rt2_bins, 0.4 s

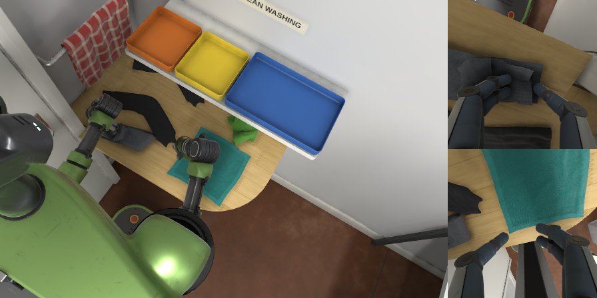R 400 -48 148, 0 0 -100, -17 -99 0, 45, tips 0 -31 146, 12 30 147, -12 30 147. L 371 335 20, 1 -4 -100, -28 96 -4, 37, tips 0 27 146, 12 -26 146, -12 -26 146. Base. Camera 67 -257 1284, 36 9 -93, 50 -86 11

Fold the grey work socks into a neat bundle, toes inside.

0 129 128 129 128 128 128 164 128 128 128 128 128 128 128 128 128 128 128 128 128 128 128 192 128 125 127 128 132 128 128 131 128 128 128 128
